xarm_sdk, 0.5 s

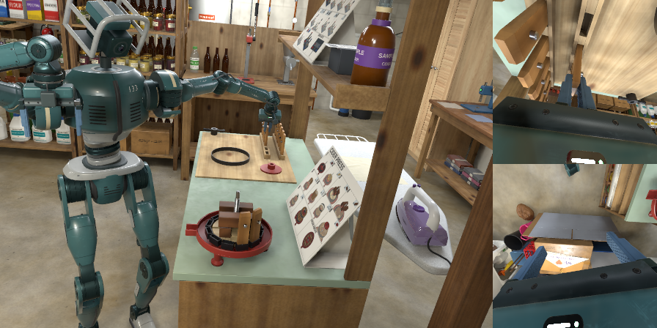R 372 -239 409, 0 0 -100, 26 97 0, 110. L -103 854 123, -37 24 -90, -53 -85 -1, 11. Base. Camera 1443 -400 798, -73 54 -41, 56 82 9
right.set_servo_cartesian([372.4, -238.8, 408.6, -179.8, -0.1, 165.0])
right.set_gripper_position(850)
left.set_servo_cartesian([-102.6, 853.7, 123.0, -179.4, 25.9, -31.7])
left.set_gripper_position(87)
base.move(0.0, 0.0, 0.0)

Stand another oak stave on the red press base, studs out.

right.set_servo_cartesian([372.3, -238.8, 408.6, -179.8, -0.1, 165.0])
left.set_servo_cartesian([-98.1, 850.2, 174.7, -179.4, 25.8, -30.7])
left.set_gripper_position(1)
base.move(0.1, 0.0, 0.0)
